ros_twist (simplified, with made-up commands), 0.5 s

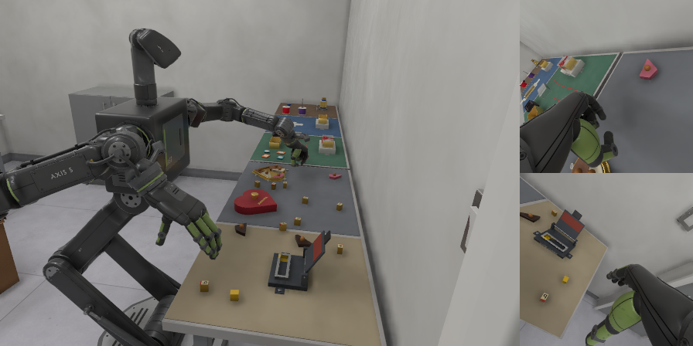R 288 -422 203, 0 -1 -100, 100 -1 0, 96, tips 15 -12 123, 21 106 124, 4 106 125, -13 107 122, -28 104 102. L 475 490 38, 0 -1 -100, -55 -83 1, 12, tips 18 -28 106, 17 -66 108, 7 -43 73, -10 -41 63, -22 -40 57. Base. Camera 513 -1000 611, -13 92 -38, 99 15 3

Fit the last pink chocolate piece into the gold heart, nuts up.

right_twist: {linear: {x: 0.001, y: 0.000, z: 0.000}, angular: {x: 0.00, y: 0.00, z: 0.00}}
right_gripper: {position: 0.096}
right_thumb: {thumb_x: 0.000, thumb_y: 0.000, thumb_z: 0.000}
right_index: {index_x: 0.000, index_y: 0.000, index_z: 0.000}
right_middle: {middle_x: 0.000, middle_y: 0.000, middle_z: 0.000}
right_ring: {ring_x: 0.000, ring_y: 0.000, ring_z: 0.000}
right_little: {little_x: 0.000, little_y: 0.000, little_z: 0.000}
left_twist: {linear: {x: 0.261, y: 0.002, z: -0.010}, angular: {x: 0.00, y: -0.02, z: -1.07}}
left_gripper: {position: 0.012}
left_thumb: {thumb_x: 0.000, thumb_y: 0.000, thumb_z: 0.000}
left_index: {index_x: 0.000, index_y: 0.000, index_z: 0.000}
left_middle: {middle_x: 0.000, middle_y: 0.000, middle_z: 0.000}
left_ring: {ring_x: 0.000, ring_y: 0.000, ring_z: 0.002}
left_little: {little_x: 0.000, little_y: 0.000, little_z: 0.004}
cmd_vel: {linear: {x: 0.000, y: 0.000}, angular: {z: 0.000}}
